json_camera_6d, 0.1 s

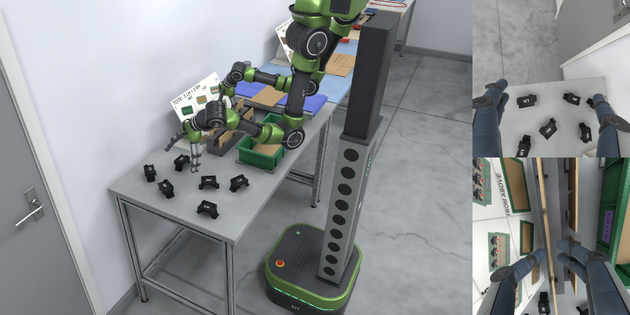R -45 -253 2085, 3 82 57, 87 26 -42, 15, tips 0 -17 146, 12 15 146, -12 15 146. L -207 3 1488, -37 84 39, -75 -52 41, 126, tips 0 75 145, 12 -74 147, -12 -74 147. Base. Camera 2032, -1 -81 -58
{"right": {"position": [-0.045, -0.253, 2.085], "rotation": [0.490, -0.510, 0.707, 0.871, 0.257, -0.418], "gripper": 0.015, "thumb": [0.000, -0.017, 0.146], "index": [0.012, 0.015, 0.146], "middle": [-0.012, 0.015, 0.146]}, "left": {"position": [-0.207, 0.003, 1.488], "rotation": [-0.543, 0.141, -0.828, -0.754, -0.516, 0.407], "gripper": 0.126, "thumb": [0.000, 0.075, 0.145], "index": [0.012, -0.074, 0.147], "middle": [-0.012, -0.074, 0.147]}, "base": [0.000, 0.000, 0.000]}

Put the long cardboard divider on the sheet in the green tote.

{"right": {"position": [-0.047, -0.239, 2.097], "rotation": [0.492, -0.509, 0.707, 0.870, 0.262, -0.417], "gripper": 0.015, "thumb": [0.000, -0.017, 0.145], "index": [0.012, 0.016, 0.146], "middle": [-0.012, 0.016, 0.146]}, "left": {"position": [-0.207, 0.003, 1.487], "rotation": [-0.543, 0.140, -0.828, -0.754, -0.516, 0.407], "gripper": 0.126, "thumb": [0.000, 0.075, 0.145], "index": [0.012, -0.074, 0.147], "middle": [-0.012, -0.074, 0.147]}, "base": [0.000, 0.000, 0.000]}
